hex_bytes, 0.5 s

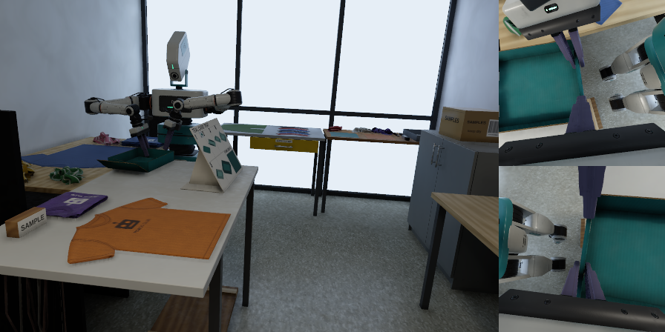R -566 456 2024, 28 96 4, -25 11 -96, 14. L -455 409 1993, -31 95 7, 25 1 97, 0. Base. Camera 480, 1 24 97, 100 -4 0

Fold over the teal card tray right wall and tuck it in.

80D8027E6800800800B048047FC7F1800800800FFF800800800
